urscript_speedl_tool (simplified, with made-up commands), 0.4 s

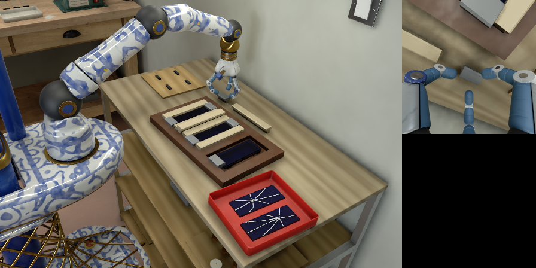R 117 716 1237, -1 100 0, -59 -1 80, 50, tips 0 -33 134, 28 16 134, -29 16 134. Base. Camera 1592, 2 59 80, 100 -3 0

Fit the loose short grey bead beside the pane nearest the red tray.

speedl(in_tool([-0.001, 0.000, 0.044, 0.00, 0.00, 0.00]), a=5)
rq_move(167)
set_thumb([0.000, 0.000, 0.000])
set_index([0.000, 0.000, 0.000])
set_middle([0.000, 0.000, 0.000])
set_base([0.000, 0.000, 0.000])
